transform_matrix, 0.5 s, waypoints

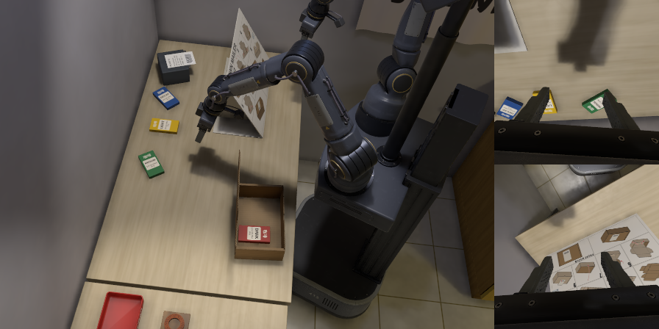R 399 -200 318, 14 0 -99, 0 100 0, 70. L 564 229 164, 26 8 -96, -22 97 2, 78. Base. Camera -21 1143 1485, 24 -53 -81, -88 -48 6
right matrix: -0.991 -0.002 0.136 0.399 -0.002 1.000 0.000 -0.200 -0.136 0.000 -0.991 0.318; gripper: 0.070
left matrix: -0.939 -0.222 0.264 0.564 -0.209 0.975 0.077 0.229 -0.275 0.017 -0.961 0.164; gripper: 0.078
base: 0.000 0.000 0.000

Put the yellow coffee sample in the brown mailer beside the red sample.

left matrix: -0.881 -0.342 0.327 0.686 -0.316 0.940 0.131 0.226 -0.352 0.012 -0.936 0.089
